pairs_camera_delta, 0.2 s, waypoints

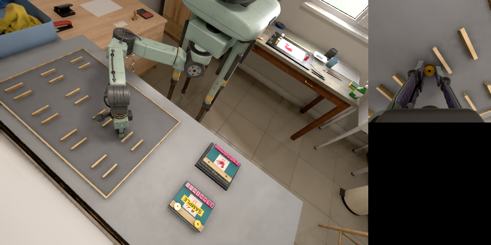R -284 38 809, -26 53 81, 32 84 -44, 24. Base. Camera 1554, 26 -54 -80

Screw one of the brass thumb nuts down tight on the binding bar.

position x=+29 y=-32 z=-54 rotation rx=-0.6 ry=+0.5 rz=+0.5 grip=-24 | base forward=+0 left=+0 turn_left=+0.0
